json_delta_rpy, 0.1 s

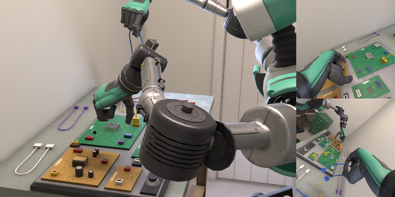R 568 -289 254, 14 23 -96, -3 97 23, 0, tips 17 42 107, 19 51 108, 7 45 63, -10 43 56, -22 42 51. L 517 54 118, 2 -37 -93, -100 -2 -1, 32, tips 15 -14 124, 16 -79 125, 7 -43 74, -10 -40 66, -21 -39 59. Base. Camera 177 1005 514, 25 -91 -32, -97 -26 0

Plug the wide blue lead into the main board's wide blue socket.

{"right": {"position": {"x": -4.1, "y": 16.9, "z": 13.1}, "rotation": {"roll": 2.0, "pitch": -0.1, "yaw": 0.5}}, "left": {"position": {"x": 1.1, "y": -1.9, "z": -0.6}, "rotation": {"roll": 0.0, "pitch": 0.1, "yaw": -1.0}}}
